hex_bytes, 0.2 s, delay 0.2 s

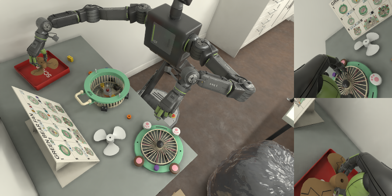R -529 856 861, 1 100 1, -55 2 -83, 31, tips 15 23 124, 24 69 125, 6 70 125, -11 43 56, -22 42 51. L 168 764 503, 0 100 0, 69 0 73, 54, tips 15 -12 124, 24 -81 125, 6 -81 125, -10 -40 66, -21 -39 60. Base. Camera 962, 9 79 60, 99 -12 0

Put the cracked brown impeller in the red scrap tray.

79F81F81C810811813D3A8157B68257F682180C80381880E80080080080080080080080080080080080070D800800800800800800800800800800800800800800800800800800
